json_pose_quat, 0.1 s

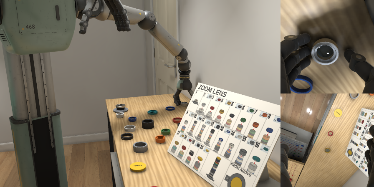R 515 45 1347, 0 0 -100, 0 100 0, 126, tips 0 -75 145, 23 74 147, 0 74 147, -23 74 147. L 148 810 868, 0 -1 -100, 93 37 -1, 55, tips 0 38 145, 23 -35 147, 0 -36 147, -23 -36 147. Base. Camera 1305 -458 1363, -76 61 -24, 63 77 -5
{"right": {"position": [0.515, 0.045, 1.347], "rotation": [0.001, 0.000, -1.000, 0.001], "gripper": 0.126, "thumb": [0.000, -0.075, 0.145], "index": [0.023, 0.074, 0.147], "middle": [0.000, 0.074, 0.147], "ring": [-0.023, 0.074, 0.147]}, "left": {"position": [0.148, 0.810, 0.868], "rotation": [0.000, -0.561, -0.828, 0.004], "gripper": 0.055, "thumb": [0.000, 0.038, 0.145], "index": [0.023, -0.035, 0.147], "middle": [0.000, -0.036, 0.147], "ring": [-0.023, -0.036, 0.147]}, "base": [0.000, 0.000, 0.000]}

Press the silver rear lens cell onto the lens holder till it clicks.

{"right": {"position": [0.515, 0.045, 1.348], "rotation": [0.000, 0.000, -1.000, 0.000]}, "left": {"rotation": [0.000, -0.561, -0.828, 0.003], "thumb": [0.000, 0.037, 0.145], "middle": [0.000, -0.034, 0.147], "ring": [-0.023, -0.035, 0.147]}}
